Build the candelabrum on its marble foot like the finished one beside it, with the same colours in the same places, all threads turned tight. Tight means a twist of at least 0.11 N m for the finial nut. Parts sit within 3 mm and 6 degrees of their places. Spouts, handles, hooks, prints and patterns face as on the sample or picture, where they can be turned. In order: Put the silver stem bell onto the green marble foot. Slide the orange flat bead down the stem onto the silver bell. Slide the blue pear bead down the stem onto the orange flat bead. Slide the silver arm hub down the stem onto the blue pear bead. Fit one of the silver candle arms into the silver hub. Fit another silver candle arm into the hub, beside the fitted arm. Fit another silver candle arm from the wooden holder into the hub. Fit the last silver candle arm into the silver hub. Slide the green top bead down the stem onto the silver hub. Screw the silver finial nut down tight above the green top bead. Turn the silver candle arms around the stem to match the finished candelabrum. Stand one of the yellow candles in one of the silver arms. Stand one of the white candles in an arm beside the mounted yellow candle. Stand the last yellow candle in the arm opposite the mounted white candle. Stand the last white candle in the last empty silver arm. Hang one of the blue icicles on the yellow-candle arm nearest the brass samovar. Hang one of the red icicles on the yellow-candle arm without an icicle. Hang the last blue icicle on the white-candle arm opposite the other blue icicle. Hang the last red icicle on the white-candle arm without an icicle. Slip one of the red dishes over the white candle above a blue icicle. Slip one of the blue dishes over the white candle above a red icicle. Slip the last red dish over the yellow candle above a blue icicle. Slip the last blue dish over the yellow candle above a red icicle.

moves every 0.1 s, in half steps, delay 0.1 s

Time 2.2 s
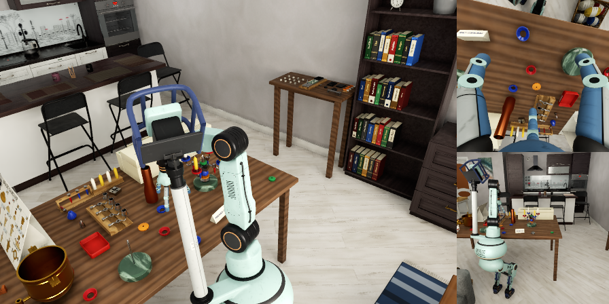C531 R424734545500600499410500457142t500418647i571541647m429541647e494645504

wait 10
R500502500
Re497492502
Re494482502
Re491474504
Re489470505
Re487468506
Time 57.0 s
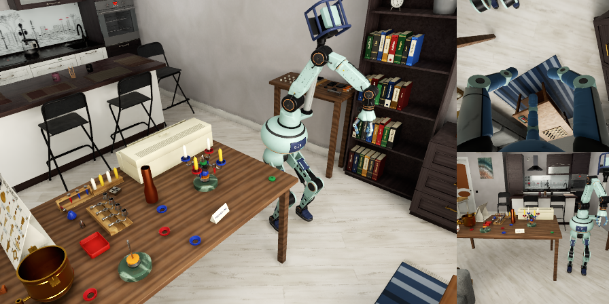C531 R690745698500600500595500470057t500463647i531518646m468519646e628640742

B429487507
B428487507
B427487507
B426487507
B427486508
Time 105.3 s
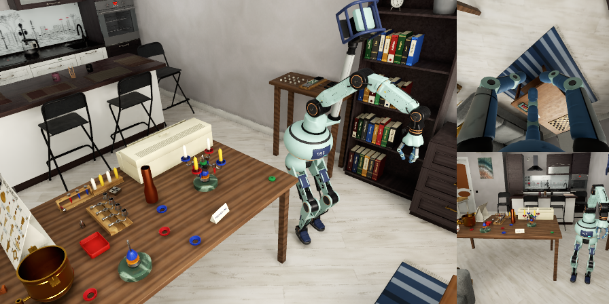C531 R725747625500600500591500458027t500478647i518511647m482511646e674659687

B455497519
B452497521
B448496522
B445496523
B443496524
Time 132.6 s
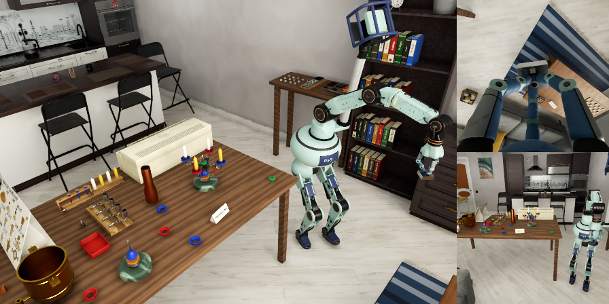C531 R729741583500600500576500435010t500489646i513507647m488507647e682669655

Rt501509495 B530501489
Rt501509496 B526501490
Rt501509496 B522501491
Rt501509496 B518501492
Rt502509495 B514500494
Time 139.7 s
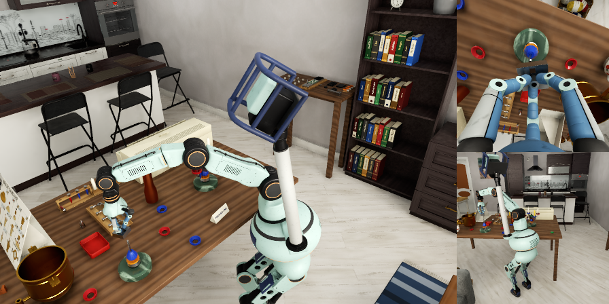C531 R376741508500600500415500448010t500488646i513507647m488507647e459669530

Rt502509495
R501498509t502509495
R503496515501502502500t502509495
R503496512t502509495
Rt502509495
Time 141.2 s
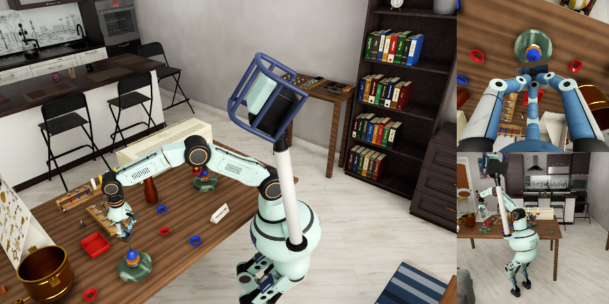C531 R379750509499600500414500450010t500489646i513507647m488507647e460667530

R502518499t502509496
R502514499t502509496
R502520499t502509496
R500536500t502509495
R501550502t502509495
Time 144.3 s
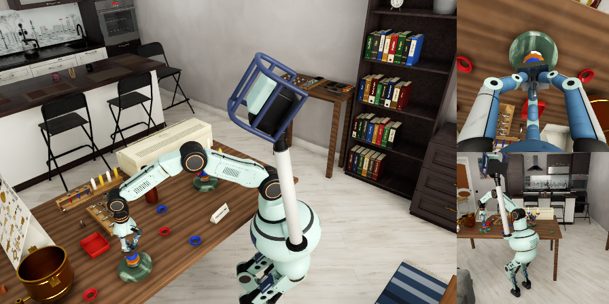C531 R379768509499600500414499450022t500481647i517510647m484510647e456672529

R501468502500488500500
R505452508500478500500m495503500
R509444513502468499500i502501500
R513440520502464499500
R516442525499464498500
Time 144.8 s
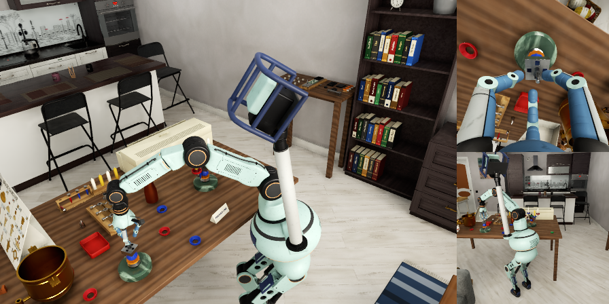C531 R380757511499600501425500434035t500474647i522513647m478513647e459668531

R517446527499466498500
R516452525502470499500
R514462517502476499500
R509476511499484498500
R503490505
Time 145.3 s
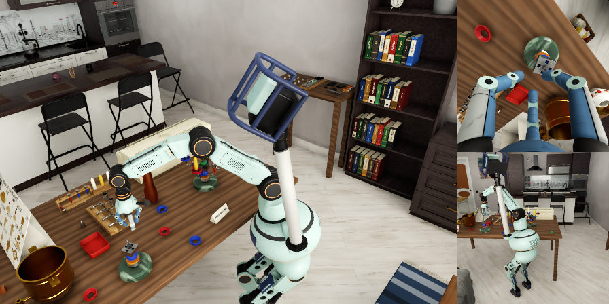C531 R384744517500600500447500415036t500474647i522513647m478513647e466659535

hold
R500500500
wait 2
B497500503
B493501508
B488502514
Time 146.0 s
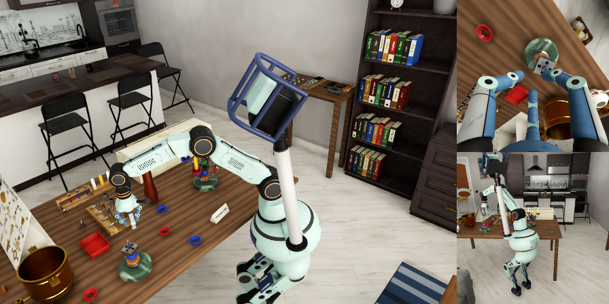C531 R385744516500600500447500415036t500474647i522513647m478513647e467658534

B482502520
B477502526
B473502532
B468503538
B464503543
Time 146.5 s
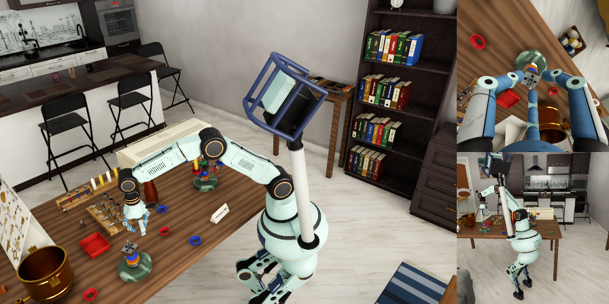C531 R398744505500600500454500411036t500474647i522513647m478513647e478659530

B459503548
B455503552
B451504557
B447504561
B443504565
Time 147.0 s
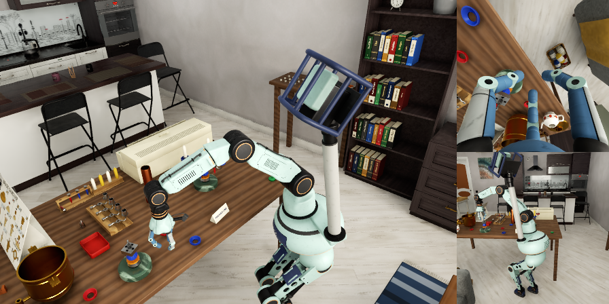C531 R431744483500600500472500404036t500474647i522513647m478513647e505659522

B441503568
B437503573
B435503576
B433504578
B431504581
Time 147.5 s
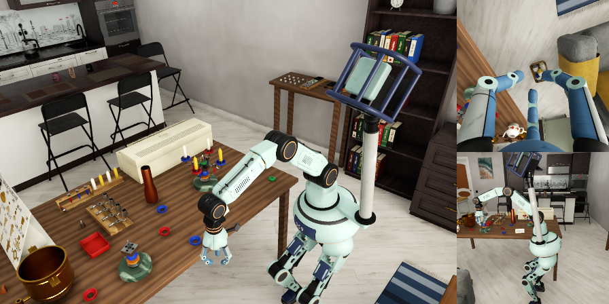C531 R484744463500600500498500400036t500474647i522513647m478513647e545659520

B429503582
B428503583
B427503584
B426503586
B426503586
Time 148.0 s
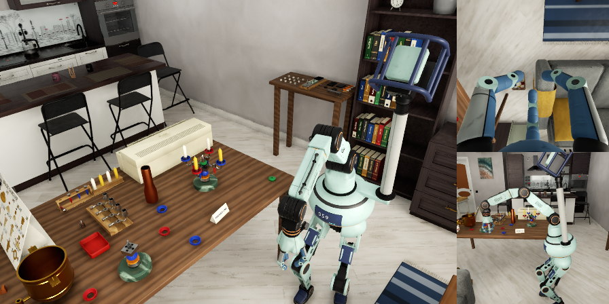C531 R551744457500600500529500404036t500474647i522513647m478513647e591659531

B427503585
B426503586
B427503585
B430504582
B430504581
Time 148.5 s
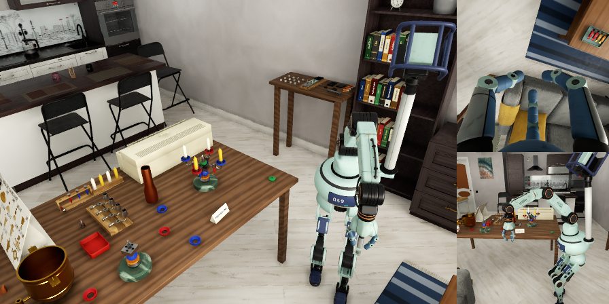C531 R618744475500600500558500418036t500474647i522513647m478513647e632659556

B432503579
B435503576
B437503573
B440504569
B444504566
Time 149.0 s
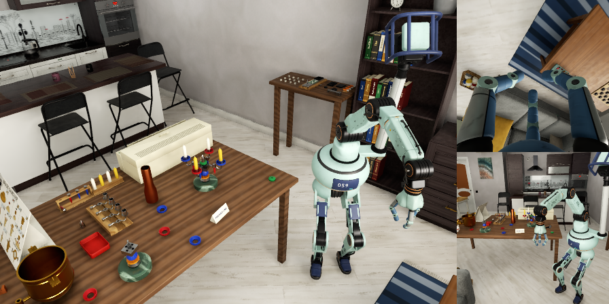C531 R671744507500600500579500439036t500474647i522513647m478513647e661659590

B447504562
B451503557
B455503553
B459503548
B463503542
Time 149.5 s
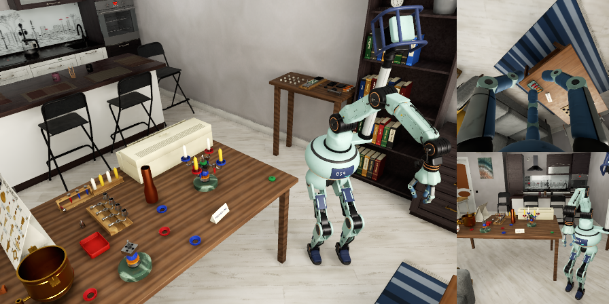C531 R704744543500600500591500459036t500474647i522513647m478513647e676658621

B467503537
B472503533
B477503527
B482502521
B487501515
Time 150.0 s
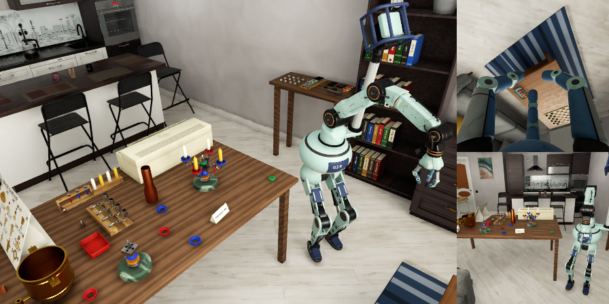C531 R720744568500600500596500471036t500474647i522513647m478513647e681658641

B493501509
hold
hold
hold
hold
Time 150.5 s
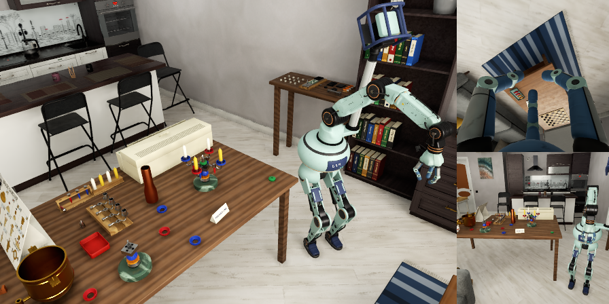C531 R723744573500600500597500474036t500474647i522513647m478513647e682658646

hold
hold
hold
hold
B498500501
B494500502
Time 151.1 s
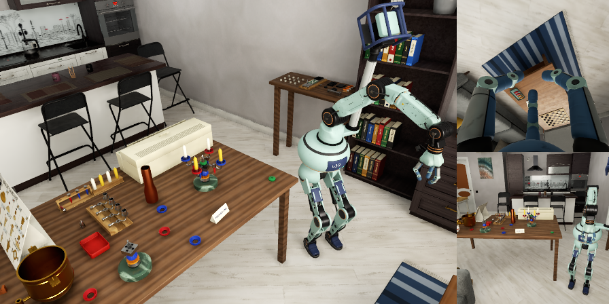C531 R723744573500600500597500474036t500474647i522513647m478513647e682658646

B490500504
B486499506
B481499507
B477499509
B474499510
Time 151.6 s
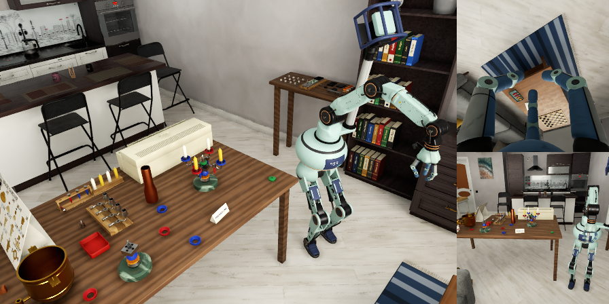C531 R723744581500600500597500476036t500474647i522513647m478513647e681658652

B471499512
B467499513
B463499515
B459499516
B456498517
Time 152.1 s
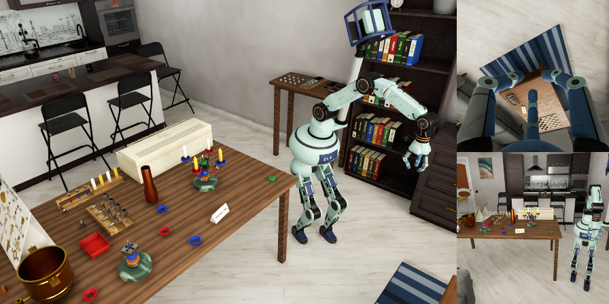C531 R722744601500600500598500481036t500474647i522513647m478513647e676659668

B452498519
B449498521
B447498521
B444497522
B442497523
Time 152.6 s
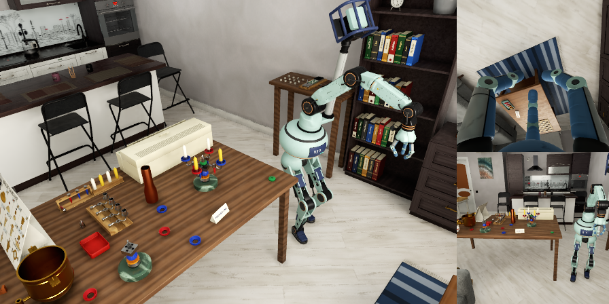C531 R718744631500600500599500488036t500474647i522513647m478513647e668658694

B439497524
B436497526
B434497526
B432497527
B430496528
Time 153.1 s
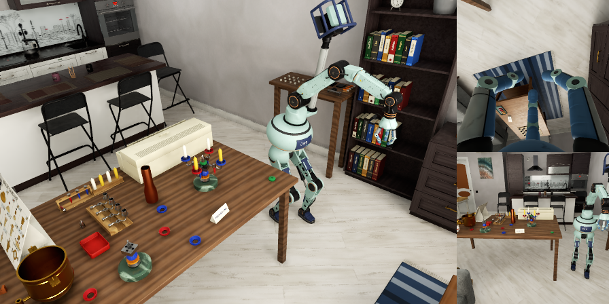C531 R709744669500600500600500498036t500474647i522513647m478513647e654659726

B429496528
B428496529
B427497529
B425497530
B425496530
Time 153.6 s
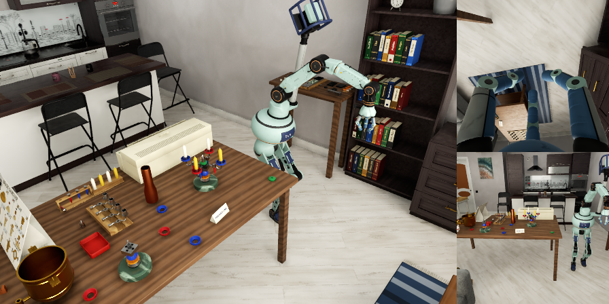C531 R696744710500600500600500509036t500474647i522513647m478513647e635658761

B424496530
B424496530
B424496530
B424496531
B425496530
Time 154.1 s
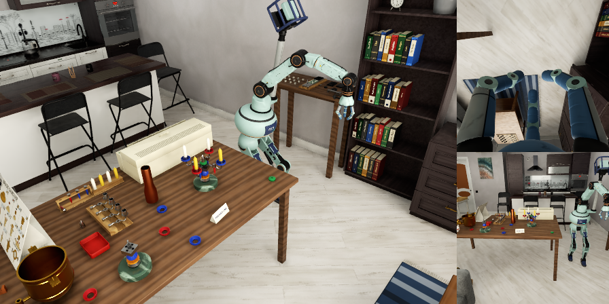C531 R676744753500600500598500520036t500474647i522513647m478513647e610659796

B425496530
B425496530
B426496529
B428496528
B430497528
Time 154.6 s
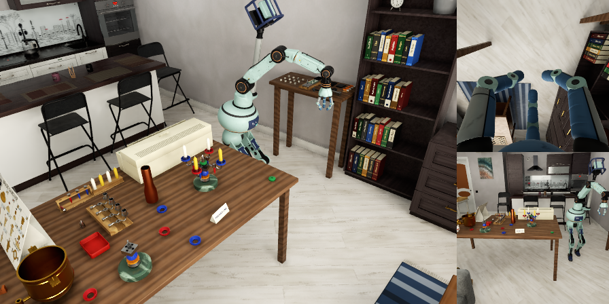C531 R653744792500600500595500531036t500474647i522513647m478513647e582658827

B431497528
B433497527
B435497525
B438497525
B440497524
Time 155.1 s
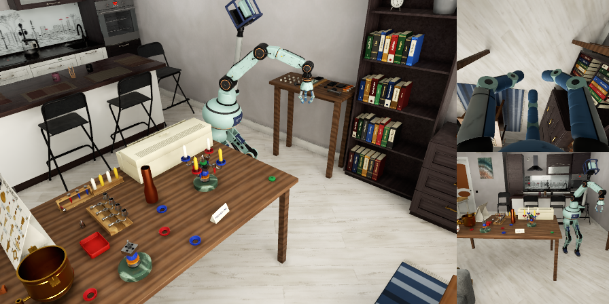C531 R628744824500600500591500540036t500474647i522513647m478513647e553658853

B442497523
B444497522
B447498521
B451498520
B453498519
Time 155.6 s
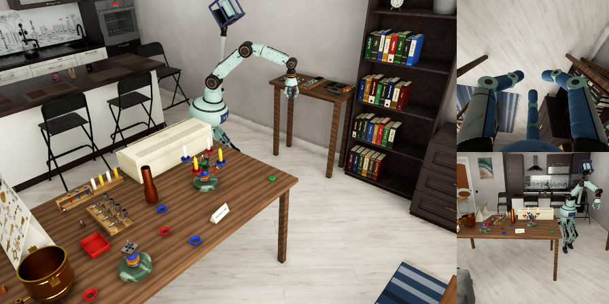C531 R605744849500600500588500548036t500474647i522513647m478513647e527658872

B457498517
B460499515
B463499514
B467499513
B471499512
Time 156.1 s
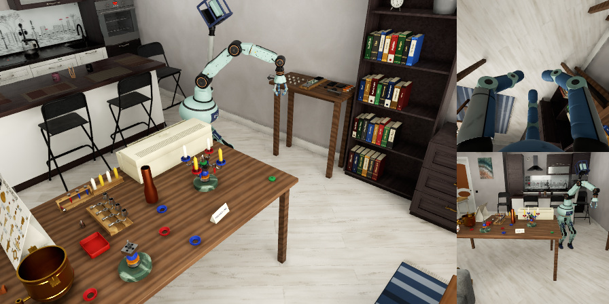C531 R587744866500600500585500553036t500474647i522513647m478513647e507658885

B475499510
B479499509
B483499507
B487500505
B490500504
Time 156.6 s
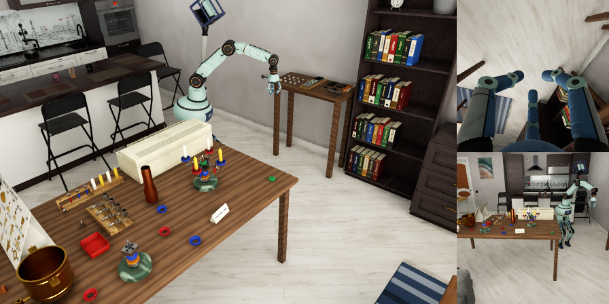C531 R576744875500600500583500556036t500474647i522513647m478513647e496658891

B494500502
hold
hold
hold
hold
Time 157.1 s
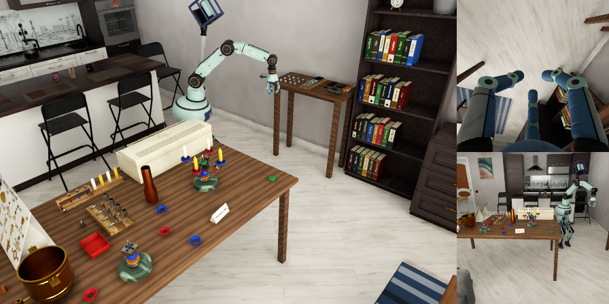C531 R575744876500600500583500556036t500474647i522513647m478513647e493658893

hold
B499500498
B493498492
B484495482
B473492472
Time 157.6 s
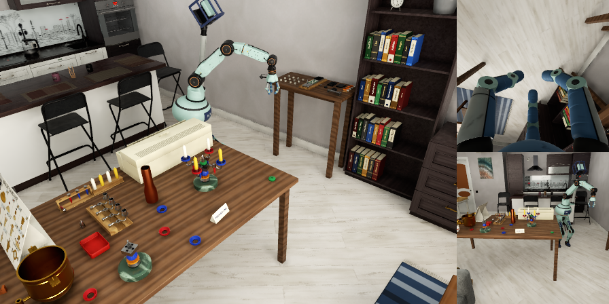C531 R572744873500600500584500554036t500474647i522513647m478513647e490659891

B464490462
B456488453
B448486444
B442485437
B439485433
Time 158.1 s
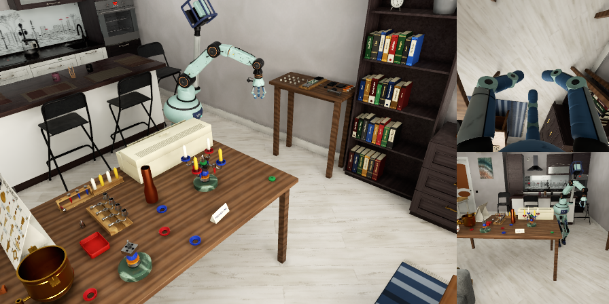C531 R542744854500600501592500540036t500474647i522513647m478513647e468659886

B436484430
B435484429
B434484428
B435484429
B439485434
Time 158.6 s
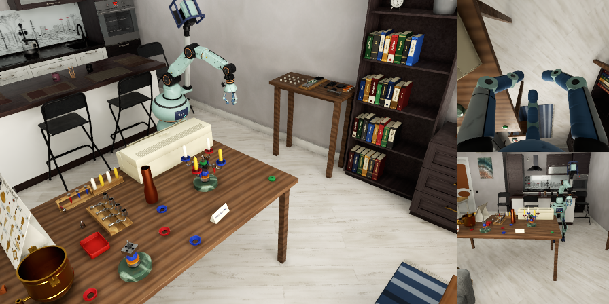C531 R488744833500600501599500514036t500474647i522513647m478513647e426659884

B444486439
B450487446
B457488453
B465490462
B474493471
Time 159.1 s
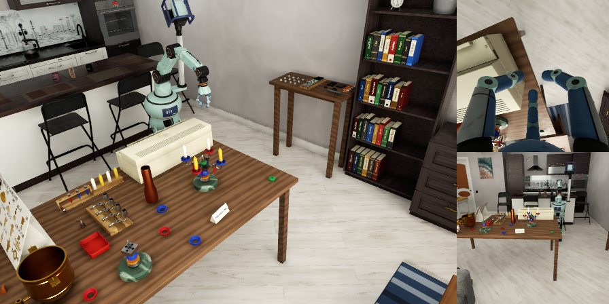C531 R443744828501600500600499493036t500474647i522513647m478513647e392658891

B484495482
B493498492
B501498497
B508496498
B513492495
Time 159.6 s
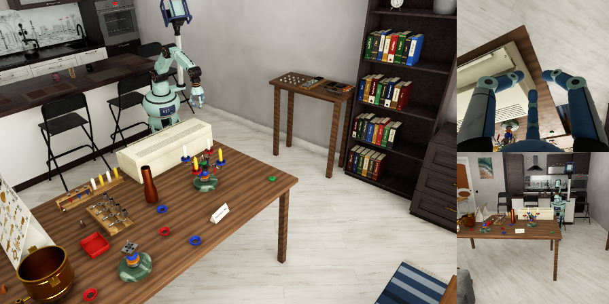C531 R434744827500600500599500489036t500474647i522513647m478513647e382658893

B518488492
B523484489
B528481488
B533478486
B538475483
